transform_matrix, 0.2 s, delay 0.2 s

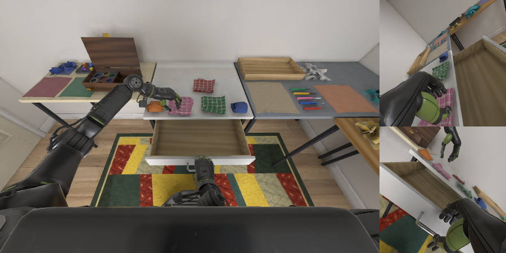R 270 -41 764, 27 1 -96, 96 5 27, 36, tips 15 21 124, 21 72 126, 4 72 125, -13 73 121, -28 74 109. L 552 84 874, 7 -21 -98, -26 94 -22, 29, tips 15 -25 124, 21 -69 125, 4 -69 125, -13 -68 122, -27 -71 110. Base. Head 0 55. Camera 93 1 1363, 57 0 -82, 0 -100 0
right matrix: -0.050 0.962 0.267 0.270 0.999 0.049 0.011 -0.041 -0.003 0.267 -0.964 0.764; gripper: 0.036; thumb: 0.015 0.021 0.124; index: 0.021 0.072 0.126; middle: 0.004 0.072 0.125; ring: -0.013 0.073 0.121; little: -0.028 0.074 0.109
left matrix: -0.965 -0.255 0.067 0.552 -0.264 0.942 -0.207 0.084 -0.010 -0.217 -0.976 0.874; gripper: 0.029; thumb: 0.015 -0.025 0.124; index: 0.021 -0.069 0.125; middle: 0.004 -0.069 0.125; ring: -0.013 -0.068 0.122; little: -0.027 -0.071 0.110
base: 0.000 0.000 0.000
head: -0.002 0.961

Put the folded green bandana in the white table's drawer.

right matrix: -0.136 0.970 0.202 0.288 0.991 0.135 0.021 -0.044 -0.006 0.203 -0.979 0.795; index: 0.021 0.072 0.125; little: -0.028 0.075 0.109
left matrix: -0.965 -0.255 0.067 0.552 -0.264 0.942 -0.206 0.084 -0.010 -0.216 -0.976 0.874; thumb: 0.015 -0.024 0.125; middle: 0.004 -0.070 0.125
head: -0.004 0.961
